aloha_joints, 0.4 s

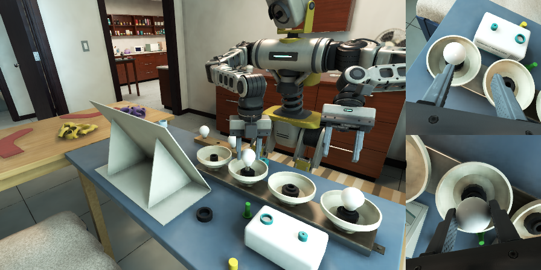R joints 82 -11 -85 51 -100 90 -157, 486 101 119, -1 0 -100, -63 78 1, 43. L joints 73 81 -82 137 -141 74 79, 431 323 178, 67 18 -72, 26 -97 0, 51. Torso joints 415. Base. Camera 999 422 450, -65 -65 -40, -69 72 -4
[1.274, 1.411, -1.428, 2.385, -2.461, 1.291, 1.374, 0.47, 1.433, -0.196, -1.489, 0.893, -1.738, 1.571, -2.739, 0.39, 0.415, 0.000, 0.000, 0.000]

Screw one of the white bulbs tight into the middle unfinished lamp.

[1.273, 1.409, -1.428, 2.382, -2.460, 1.290, 1.373, 0.47, 1.419, -0.202, -1.498, 0.877, -1.744, 1.556, -2.749, 0.35, 0.415, 0.000, 0.000, 0.000]
